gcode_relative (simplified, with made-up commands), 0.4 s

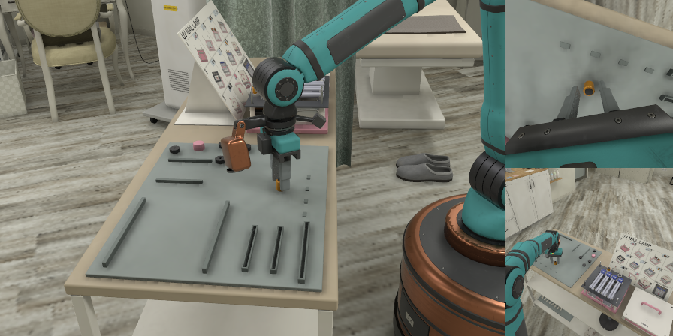R 456 510 33, 0 0 -100, -79 61 0, 36. Camera -35 1363 610, 48 -73 -48, -85 -53 -5

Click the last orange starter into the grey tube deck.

G91 G1 X-0.1 Y-0.2 Z-0.8 A0.0 B0.0 C0.0 S0.0
